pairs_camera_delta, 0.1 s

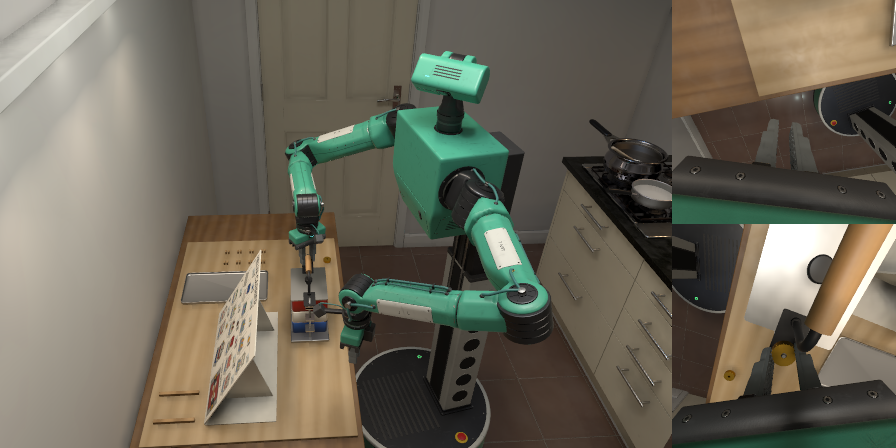R -92 114 1789, -2 82 58, -82 32 -48, 25. L 46 330 1389, -2 82 57, 31 -54 78, 14. Base. Camera 1308, 2 -82 -57

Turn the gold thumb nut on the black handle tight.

R: position x=+2 y=+1 z=+0 rotation rx=+0.1 ry=-0.3 rz=-0.3 grip=+10 | L: position x=+0 y=+0 z=+0 | base forward=+0 left=+0 turn_left=+0.0
